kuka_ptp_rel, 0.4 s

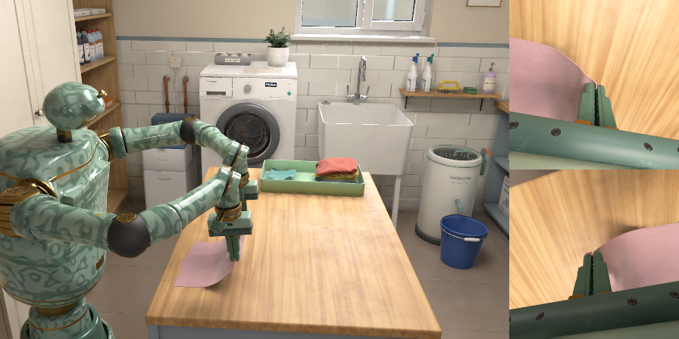R joints 102 25 -85 84 122 -112 5, 582 -117 108, 11 1 -99, -99 0 -11, 2. L joints 109 23 -96 82 124 -101 -1, 584 103 105, 11 -2 -99, 99 -1 11, 2. Torso joints 260. Base. Camera 701 -1208 778, -6 93 -36, 100 7 1

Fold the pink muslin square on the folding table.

R: PTP_REL {A1 6.50, A2 1.15, A3 0.19, A4 3.12, A5 5.26, A6 -3.31, A7 3.76}
R: GRIP(0.0)
L: PTP_REL {A1 5.90, A2 1.67, A3 0.89, A4 4.42, A5 3.06, A6 -2.77, A7 3.93}
L: GRIP(4.3)
